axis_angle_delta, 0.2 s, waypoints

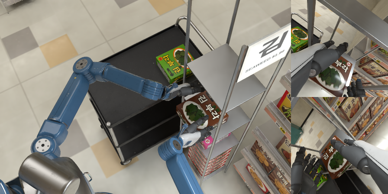R 735 86 1176, 34 86 -38, 63 -51 -58, 66, tips 98 125 123, 48 204 137, 8 221 141, -33 210 133, -70 175 117. L 812 92 1193, 32 -77 -56, -75 -57 35, 70, tips 97 -124 123, 49 -208 132, 8 -223 138, -32 -210 133, -70 -176 116. Camera 308 -475 2728, 18 43 -88, 87 -49 -6

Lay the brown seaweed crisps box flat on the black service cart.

right position: 5.8 0.4 -0.9; rotation: 0.99 0.08 0.13 3.7; gripper: 6.6; thumb: -0.1 0.1 0.0; index: 0.1 0.3 -0.5; middle: 0.0 0.1 -0.2; ring: 0.0 -0.1 0.1
left position: -0.3 1.6 -1.3; rotation: -0.82 0.36 0.44 15.1; gripper: 6.9; thumb: 0.0 0.0 0.0; index: 0.0 0.0 0.1; middle: 0.0 0.1 0.1; ring: 0.0 0.1 0.1; little: 0.0 0.0 0.1
